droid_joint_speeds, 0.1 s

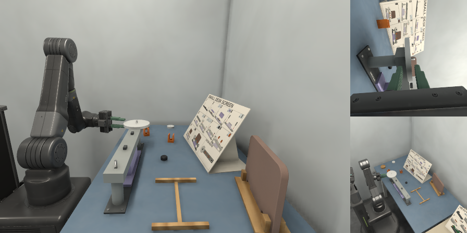R joints -89 35 129 -76 94 74, 294 264 126, 97 -26 0, 0 0 100, 25. Torso joints 257. Base. Camera 507 -652 405, 6 97 -25, 100 -6 3

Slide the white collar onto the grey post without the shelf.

[-0.24, 0.03, -0.64, 0.74, 0.13, -0.66, 0.70, 0.000, 0.000, 0.000, 0.00]
